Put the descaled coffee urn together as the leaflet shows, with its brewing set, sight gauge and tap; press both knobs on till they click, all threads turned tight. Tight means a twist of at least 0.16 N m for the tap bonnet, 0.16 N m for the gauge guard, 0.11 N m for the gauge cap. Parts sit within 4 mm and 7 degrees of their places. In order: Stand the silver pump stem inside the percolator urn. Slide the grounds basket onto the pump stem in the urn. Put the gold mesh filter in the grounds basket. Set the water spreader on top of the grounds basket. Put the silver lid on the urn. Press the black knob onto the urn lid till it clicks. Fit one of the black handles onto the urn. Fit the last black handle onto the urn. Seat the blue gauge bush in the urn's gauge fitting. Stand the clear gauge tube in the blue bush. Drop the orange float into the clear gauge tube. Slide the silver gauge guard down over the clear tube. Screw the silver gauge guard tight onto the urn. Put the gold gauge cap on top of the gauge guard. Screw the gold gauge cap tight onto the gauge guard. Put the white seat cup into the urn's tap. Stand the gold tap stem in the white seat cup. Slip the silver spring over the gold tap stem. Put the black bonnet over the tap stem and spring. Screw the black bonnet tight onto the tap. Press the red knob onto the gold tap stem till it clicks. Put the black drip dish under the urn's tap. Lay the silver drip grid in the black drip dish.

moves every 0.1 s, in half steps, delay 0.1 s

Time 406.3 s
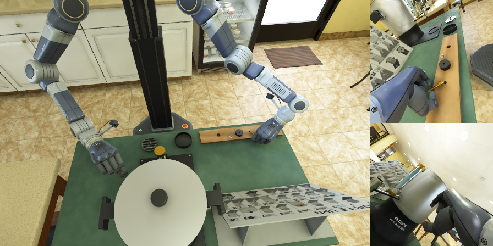C553 R448653313548561437553423466027t515518624i515576625m506543574r490540566l478539560e357622406 L584698375487599508577505564006t518468606i518438608m506456575r490460566l478461559e555623425

Lt499501501
hold
Lt499502502
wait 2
L498500502t499497502i500505500
Lt500496501i501505500
Li501506500
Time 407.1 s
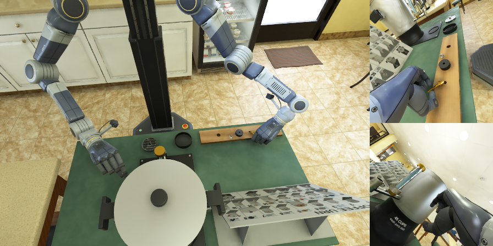C553 R448653313548561437553423466027t515518624i515576625m506543574r490540566l478539560e357622406 L584698375488599507577505564004t518467607i518440608m506457575r490460566l478461559e555623425

Lt500497500i501506500
Li501505500
Li500505499
Lt500502500i500501499
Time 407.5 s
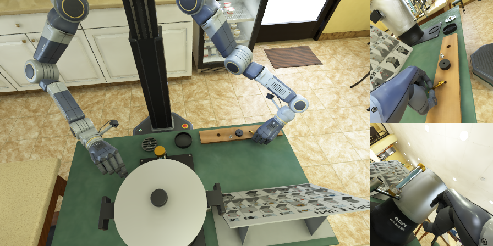C553 R448653313548561437553423466027t515518624i515576625m506543574r490540566l478539560e357622406 L584698375488599507577505564000t518463606i519446609m506457575r490460566l478461559e555623425

Lt500500499i500503498m500500498r500500499l501500499
Lt500498498i501503498m500500497r500500497l501500497
Lt500497498i501504498m500500497
Lt500497499m500500497r500500497l501500497
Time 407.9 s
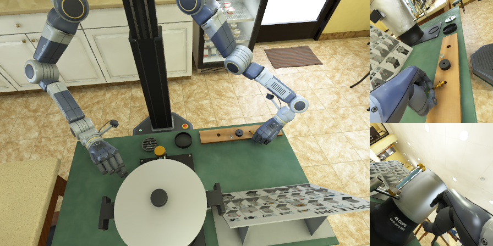C553 R448653312548561437553423466027t515518624i515576625m506543574r490540566l478539560e357622406 L584698375487599508577505564000t518464605i519448608m506456572r490460564l479461557e555623425

Lm500500497r500500497
Lm500500497r500500497l500500498
Lm500500497r500500497l500499498
L498496502
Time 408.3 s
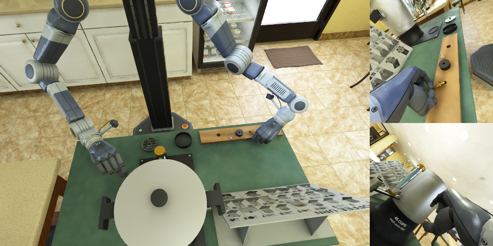C553 R448653312548561437553423466027t515518624i515576625m506543574r490540566l478539560e357622406 L584698375487599508577505564000t518464605i519448608m506456569r490460561l479461554e555623425

L498494502m500500497r500499498l500499499
L498490502
L498486502
L500482502t500496499m500499499r499499499l500499499
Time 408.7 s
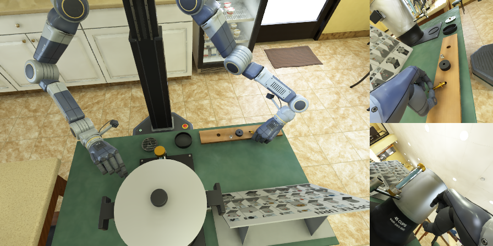C553 R448653312548561437553423466027t515518624i515576625m506543574r490540566l478539560e357622406 L584697375487599508577505563000t518464606i519448608m506456565r491459558l479460553e554624426

L500482502
L498486502
L498488502
hold
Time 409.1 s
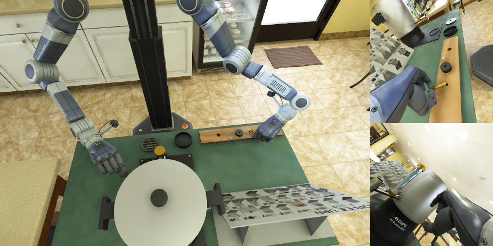C553 R448653313548561437553423466027t515518624i515576625m506543574r490540566l478539560e357622406 L584694375487599508577505564000t518463606i519448608m506455565r490458558l478459552e554625427

hold
hold
Le510494505
Le517490514
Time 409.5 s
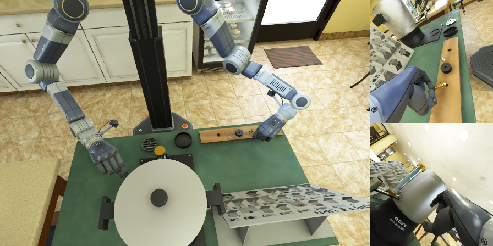C553 R448653312548561437553423466027t515518624i515576625m506543574r490540566l478539560e357622406 L584693375487599508577505564000t517463606i519448608m506455565r490458558l478459552e554625427

L500498502e518488516
Le518488516
Le520486516
Le521484514
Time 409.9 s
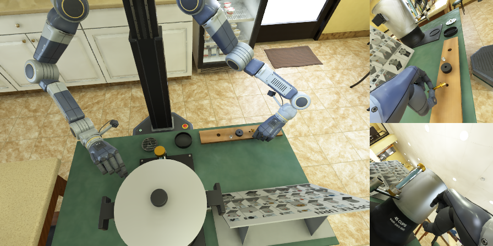C553 R448653313548561437553423466027t515518624i515576625m506543574r490540566l478539560e357622406 L584693375487599508577505563000t517463606i519448608m506455565r490458558l478459552e557622430

Le521482512
L498498502e521482512
Le521480510
Le519480508
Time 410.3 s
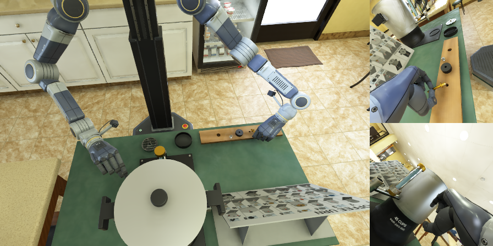C553 R448653312548561437553423466027t515518624i515576625m506543574r490540566l478539560e357622406 L584693375487599508577505564000t517463606i519448608m506455565r490458558l478459552e563618435

Le519478506
Lt501497498r500499499e520476504
Le520476502
L498498502e520476500
